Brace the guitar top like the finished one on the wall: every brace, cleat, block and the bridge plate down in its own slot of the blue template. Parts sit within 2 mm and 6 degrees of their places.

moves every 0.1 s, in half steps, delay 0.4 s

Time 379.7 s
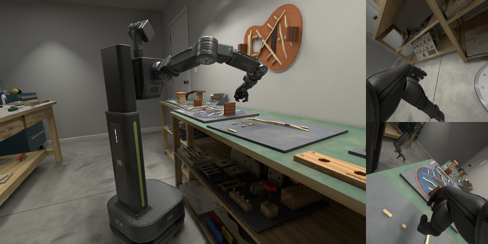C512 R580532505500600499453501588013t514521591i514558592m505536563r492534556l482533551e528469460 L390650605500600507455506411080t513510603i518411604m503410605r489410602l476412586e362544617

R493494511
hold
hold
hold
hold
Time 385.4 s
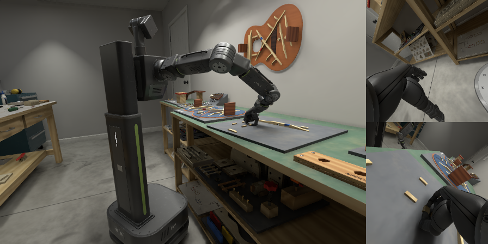C512 R587561486500600500453500588004t515527590i515551591m505536556r492534550l482533546e541478447 L397649589500600508455507411080t513510603i518411604m503410605r489410602l476412586e370544600

R473420608500532500500
R465448636500538500500
R461470651500542500500
R461482657502544500500
R461486659504546500500
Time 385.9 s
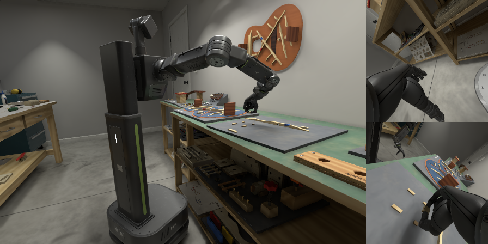C512 R586543490501600500457500590004t515527590i515551591m505537554r492534549l482534544e536472443 L397649589500600508455507411080t513510603i518411604m503410605r489410602l476412586e370544600

R459488659504546500500
R458488661504546500500
R458490661504546500500
R458490661504546498500
R460490661504546498500
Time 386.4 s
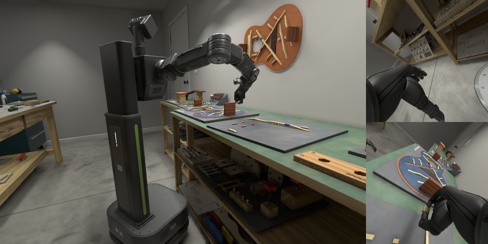C512 R579536520501600498486502599004t515527590i515551591m505537554r492535549l482535544e538470445 L397649589500600508455507411080t513510603i518411604m503410605r489410602l476412586e370544600

R462494661504548498500
R462504661504548498500
R466530640504542496500
R473568602502530496500
R481594561502518498500
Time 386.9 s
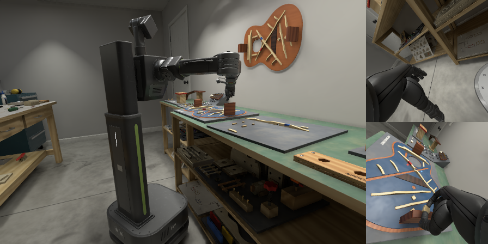C512 R570534553500600498518502598004t515527590i515551591m505537554r492535549l482535544e551487459 L397649589500600508455507411080t513510603i518411604m503410605r489410602l476412586e370544600

R490602527t500503499i501496498r499501499
R495592510e489532507
R496572502
R498548500
hold
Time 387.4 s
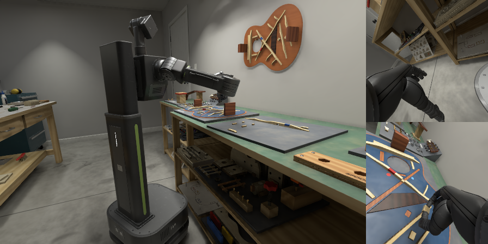C512 R565542580500600499543500590004t515527590i515551591m505537554r492535549l482535544e556509484 L397649589500600507455507411080t513510603i518411604m503410605r489410602l476412586e370544600

R498510498
hold
hold
hold
hold
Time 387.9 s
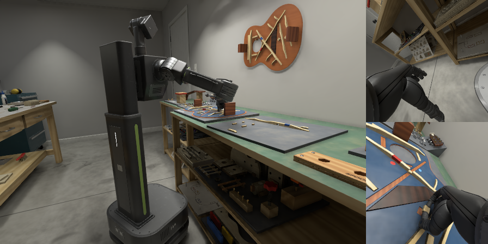C512 R564557581500600500544500590004t515527590i515551591m505537554r491535548l482535544e554514484 L397649589500600507455507411080t513510603i518411604m503410605r489410602l476412586e369544600

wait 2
R494498500
R488498499
R488500499
R492504497
R496506498
R498506498
hold
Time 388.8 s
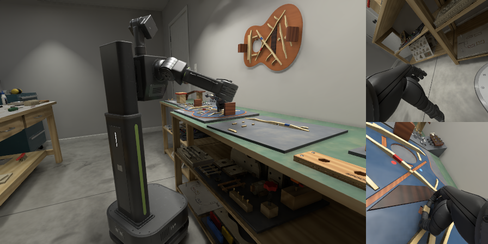C512 R564557581500600500544500590004t515527590i515551591m505537554r491535548l482535544e554514484 L397649589500600507455507411080t513510603i518411604m503410605r489410602l476412586e369544600

hold
R500500500
hold
hold
hold
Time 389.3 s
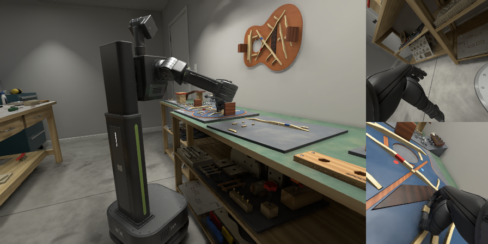C512 R563558581500600500544500590004t515527590i515551591m505537554r491535548l482535544e554514484 L397649589500600507455507411080t513510603i518411604m503410605r489410602l476412586e369544600

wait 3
Rt500502499i500498499
Rt500501500i500499500
Rt500499500i500501500
Rt500498500i500502500
Rt500497500i500503500
Rt500497500i500503500
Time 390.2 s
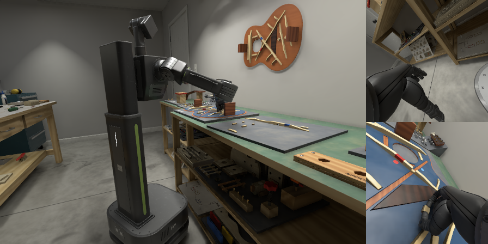C512 R563558581500600500544500590004t515527590i515551591m505537554r491535548l482535544e554514484 L397649589500600507455507411080t513510603i518411604m503410605r489410602l476412586e369544600

Rt500497500i500504500
hold
Ri499503500
hold
hold
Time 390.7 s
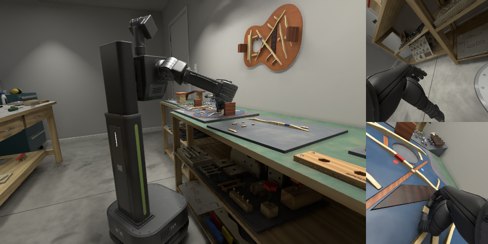C512 R563558581500600500544500590009t515524590i515553591m505537554r491535548l482535544e554514484 L397649589500600507455507411080t513510603i518411604m503410605r489410602l476412586e369544600

Ri500500501
hold
hold
hold
Ri500499500
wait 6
R498480498
R496458496500498500500i501499501
R493426485500492500500i500500501m500500502r500500501l500500501
R487410467500484500500i500501500m500500505r500499504l500500503
R474424428500466500500i499501500m500500505r500499503
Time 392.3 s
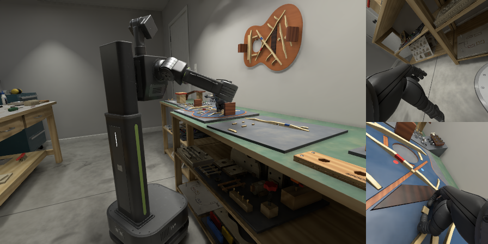C512 R563558581500600500544500590012t515522590i515556591m505537554r491535548l482535544e554514484 L397649589500600507455507411080t513510603i518411604m503410605r489410602l476412586e369544600

R459454388500450500500m500500505l501498504
R449482363500438500500t499500500m500499504r500498503
R446498353500432500500
R444506353498430502500l500500502
R446510353498430502500r500500502
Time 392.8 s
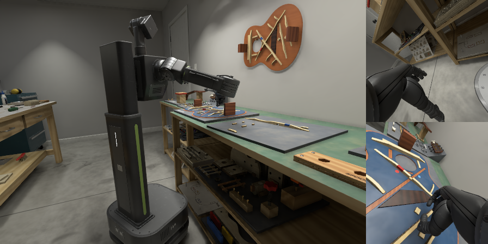C512 R561545576500600500536500593012t515522590i515556592m505537558r491535551l482535546e555507479 L397649589500600507455507411080t513510603i518411604m503410605r489410602l476412586e369544600

R446510353500432502500e430372428
R448510353500432502500
R448510351500432502500r500501501
R448512351500432502500
R446512353500432502500
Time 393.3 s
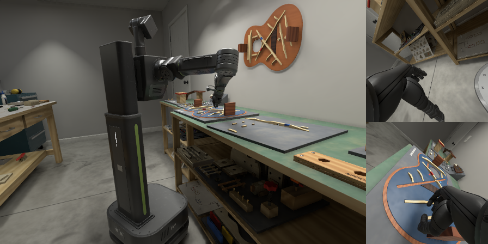C512 R550544546501600499488501599011t514522590i514556592m505536562r491533554l482533549e546479453 L397649589500600508455507411080t513510603i518411604m503410605r489410602l476412586e369544600

R444512353500430502500
R444512353500430502500
R444514351500430502500
R444514353498430502500
R446512357498432502500
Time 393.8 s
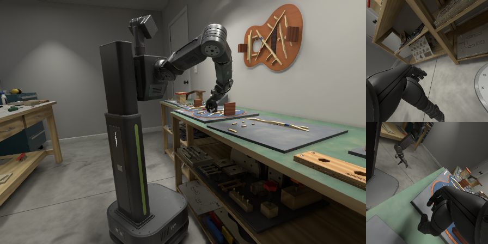C512 R539547515502600500443501582011t514522590i514556592m505536562r491534556l482533550e530462441 L397649589500600508455507411080t513510603i518411604m503410605r489410602l476412586e370544600

R451510367496438502500
R456510382496444502500
R464508403496452502500
R470506423498462502500
R482504450498476502500
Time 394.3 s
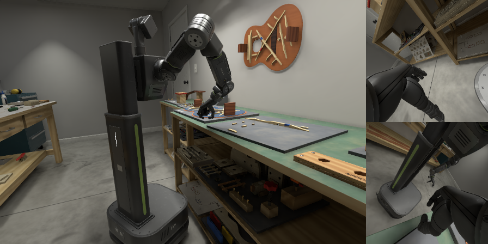C512 R528550484502600501410501544011t514522590i514556592m505536562r491534556l482533550e516455435 L397649589500600508455507411080t513510603i518411604m503410605r489410602l476412586e370544600

R490502473
hold
hold
hold
hold
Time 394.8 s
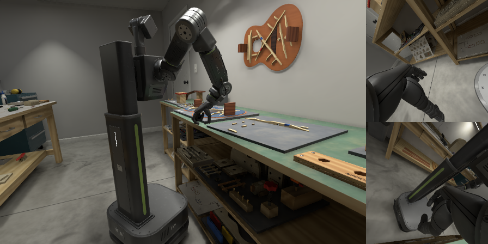C512 R520552465501600501401500513011t514522590i514556592m505536562r491534556l482533550e510450435 L397649589500600508455507411080t513510603i518411604m503410605r489410602l476412586e370544600

B498498503
B493493514
B485484528
B477476542
B471469554
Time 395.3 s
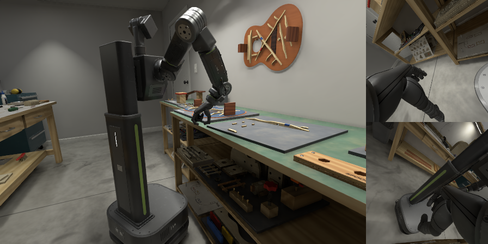C512 R520552463500600500401500511011t514522590i514556592m505536562r491534556l482533550e510450435 L397649589500600508455507411080t513510603i518411604m503410605r489410602l476412586e370544600

B467464563
B464460568
B463459571
B464459571
B466462566
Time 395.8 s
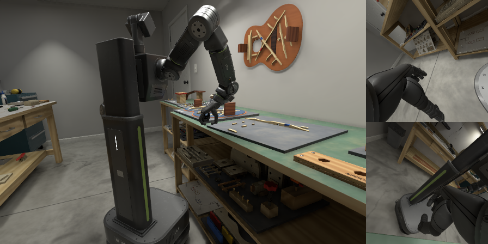C512 R530552460500600500400500496011t514522590i514556592m505536562r491534556l482533550e522450432 L390649567499600507468507405080t513510603i518411604m503410605r489410602l476412586e362544578

B469466559
B474472549
B481480537
B488488522
B495495509
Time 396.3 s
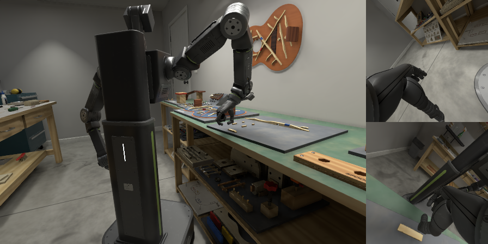C512 R549552459500600500404500471011t514522590i514556592m505536562r491534556l482533550e549450429 L386649525497600507494507400080t513510603i518411604m503410605r489410602l476412586e356544528

hold
hold
hold
hold
R502514502i500499499
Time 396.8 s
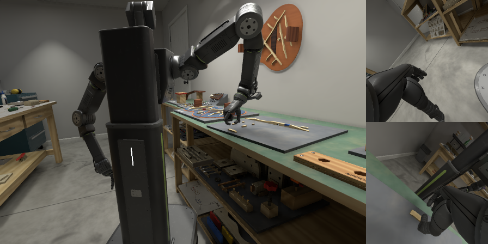C512 R555552460500600500408500461011t514522590i514556592m505536562r491534556l482533550e561450430 L387649510496600507504507400080t513510603i518411604m503410605r489410602l476412586e358544506

R503526506500498500500t500501501i500499500
R503526506
hold
hold
hold
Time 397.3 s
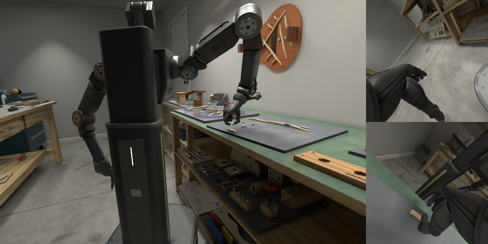C512 R555553460500600500408500461011t514522590i514556591m505536562r491534556l482533550e561450431 L387649510496600507504507400080t513510603i518411604m503410605r489410602l476412586e357544506

hold
hold
hold
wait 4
R499502508
R501506514500498500500
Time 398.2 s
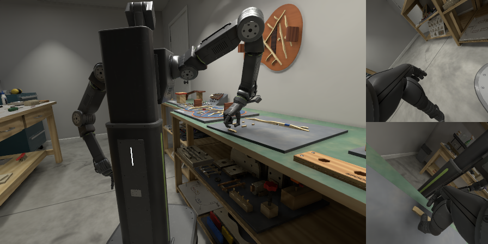C512 R556556461500600500408500461010t514523591i514556592m505536562r491534556l482533550e563452432 L387649510496600507504507400080t513510603i518411604m503410605r489410602l476412586e357544506

R501510514
R501514508
R500518502
R498522500
R498520500
R500516500
R500508500
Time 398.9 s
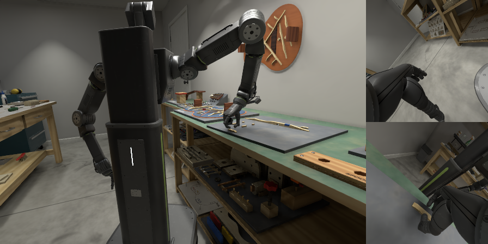C512 R556557463500600500408500460010t514523591i514556592m505536562r491534556l482533550e565454434 L387649510496600507504507400080t513510603i518411604m503410605r489410602l476412586e357544506

hold
hold
Rt500502499i500497500
Rt500504499i500495500
Rt500504500
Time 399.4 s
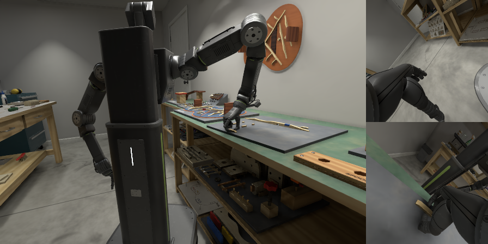C512 R556561462500600500408500460010t514523591i514556591m505536562r491534556l482533550e567456435 L387649510496600507504507400080t513510603i518411604m503410605r489410602l476412586e357544506

Ri500495500
Rt500502500i500495500
hold
Rt500502500i500495500
Rt500498500i500499500
Rt501501499i501497499m500500499r500500499l500500499
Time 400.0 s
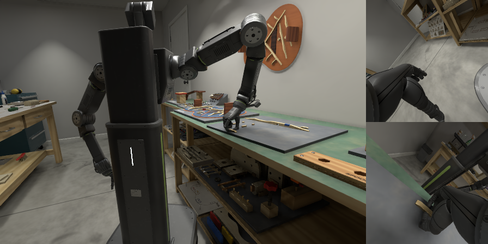C512 R556561462500600500408500460004t514527591i515552591m505536562r491534556l482533550e567456435 L387649510496600507504507400080t513510603i518411604m503410605r489410602l476412586e357544506

Rt501502498i501497498m500500497r500500497l501500498
Rt501505498i501496498
Rm500500497l501500498
Rm500500497r500500498l500500498
Rt500503499i500496499r500500498
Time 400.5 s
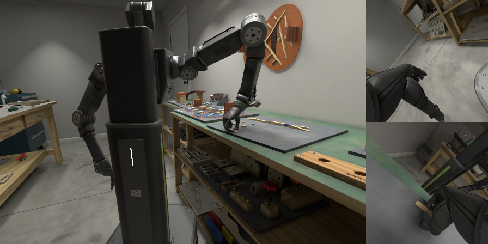C512 R556561462500600500408500460003t514527591i515549591m505536562r491534555l482533550e567456435 L387649510496600507504507400080t513510603i518411604m503410605r489410602l476412586e357544506

Rm500500497r500500498l500500498
Rr500500498
hold
R500492504m500501499r500501498l500501498
R497476508500502500500
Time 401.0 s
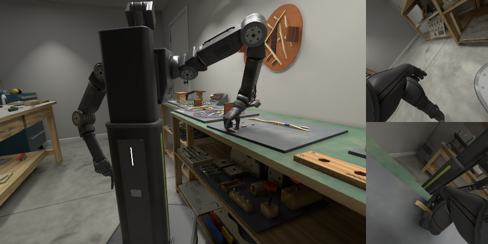C512 R556561463500600500408500460001t515528590i516548591m505536557r492534552l482533547e568456435 L387649510496600507504507400080t513510603i518411604m503410605r489410602l476412586e357544506

R494464528500516500500
R487464559500534500500
R482472595500554500500
R480480619500566500500m500500499r500501499
R479486631502574502500
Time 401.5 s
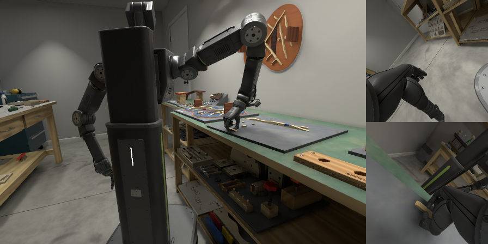C512 R556560463500600500408500460002t515528590i515548591m505537555r492534549l482534544e567456435 L387649510496600507504507400080t513510603i518411604m503410605r489410602l476412586e357544506

R477488635502576502500
R475490636502578500500
R475490636502578500500
R475490636502578500500
R475490636502578500500
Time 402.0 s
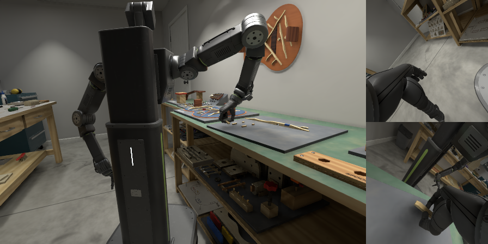C512 R553554482500600500400500496002t515528590i515548592m505537554r492535548l482534544e568458436 L387649510496600507504507400080t513510603i518411604m503410605r489410602l476412586e357544506

R477492637502578500500
R477492637504578500500
R473490634504576500500e531506589
R469490626504570502500e529526581
R470490622506566502500
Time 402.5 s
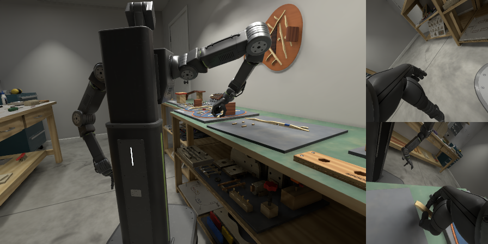C512 R548552510501600499413501550002t515528590i515548592m505537554r492535548l482534544e575463444 L387649510496600507504507400080t513510603i518411604m503410605r489410602l476412586e357544506

R473490626506570502500
R479488635506576499500
R480486641506580499500
R478486643506582499500
R476486641504582498500
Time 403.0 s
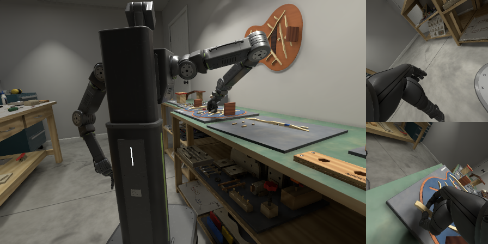C512 R543551537500600497450502586002t515528590i515548592m505537554r492535548l482534544e581469461 L387649510496600507504507400080t513510603i518411604m503410605r489410602l476412586e358544506

R475488636502580498500e443626652
R471488626502572498500e447552658
R470490618502566498500e461466657
R472490618502566496500e460400663
R480488623500570496500e442366668
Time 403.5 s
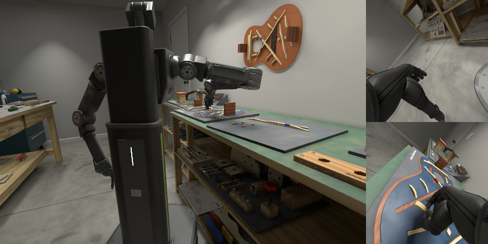C512 R539549566499600499503501600002t515528590i515548592m505537554r492535548l482534544e581504480 L387649510496600507504507400080t513510603i518411604m503410605r489410602l476412586e357544506

R485486629500576496500e414364663
R487484633502578494500e383384655
R487488631502576494500e360420637
R486496623502572494500e346460616
R484514601504560496500e350488592
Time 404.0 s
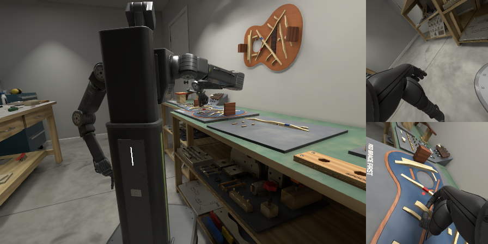C512 R532548593498600499551502586002t515528590i515548592m505537554r492535548l482534544e571500515 L387649510496600507504507400080t513510603i518411604m503410605r489410602l476412586e357544506

R486536575504544498500e366516569
R490544547504528498500e398520542
R494546524e434522523
R497536508
hold
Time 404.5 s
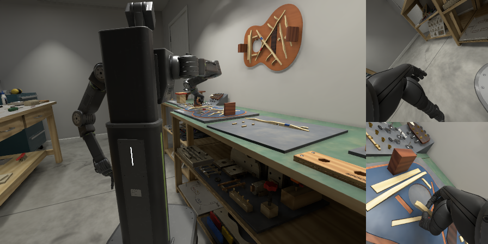C512 R530548619500600499588501547002t515528590i515548592m505537554r492535548l482534544e543484543 L387649510496600506504507400080t513510603i518411604m503410605r489410602l476412586e357544506

R500508498
hold
hold
hold
hold
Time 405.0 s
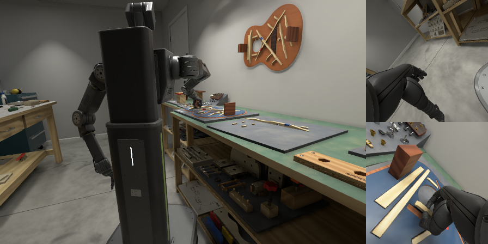C512 R528556626500600500593500536002t515528590i515548592m505537554r492535548l482534544e529488548 L387649510496600507504507400080t513510603i518411604m503410605r489410602l476412586e357544506

hold
Rt500503499i501496497
R502498496
hold
hold
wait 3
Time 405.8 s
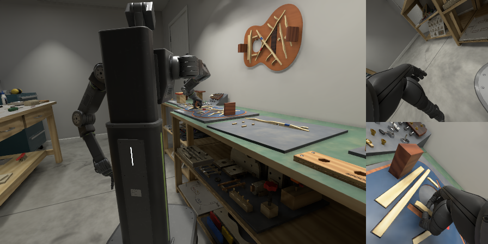C512 R528556626500600500593500536002t515528590i516548591m505537554r492535548l482534544e530488548 L387649510496600507504507400080t513510603i518411604m503410605r489410602l476412586e357544506

hold
R490500501
R482500504
R484504505500500502500
R490508503
R496510500
R500510498
